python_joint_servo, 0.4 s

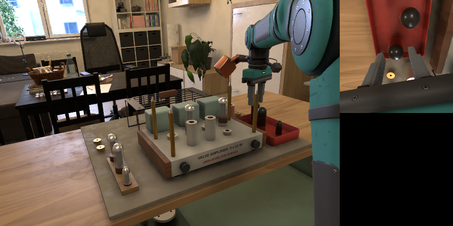R joints 56 18 81 0 80 -45, 503 -646 117, 0 0 -100, 19 98 0, 42. Camera 146 177 399, 65 -67 -35, -73 -68 -6
arm.servo_j([0.971, 0.322, 1.414, -0.001, 1.404, -0.778])
arm.gripper.move(0.042)

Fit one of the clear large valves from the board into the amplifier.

arm.servo_j([0.924, 0.283, 1.290, 0.000, 1.569, -0.813])
